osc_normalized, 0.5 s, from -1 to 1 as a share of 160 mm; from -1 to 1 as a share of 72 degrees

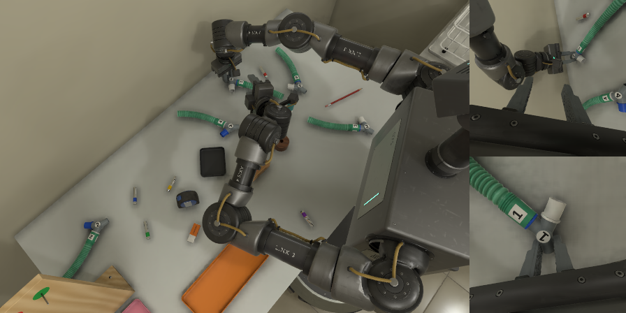R 683 -351 16, 0 -6 -100, 48 87 -5, 20. L 531 -187 239, 58 -69 -42, -11 45 -89, 47. Base. Camera 339 402 1076, 16 -38 -91, -93 -37 -1

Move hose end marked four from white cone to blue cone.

[0.001, -0.001, 0.066, 0.000, 0.000, 0.000, 0.38, 0.000, 0.000, 0.000, 0.000, 0.000, 0.000, 0.14, 0.000, 0.000, 0.000]
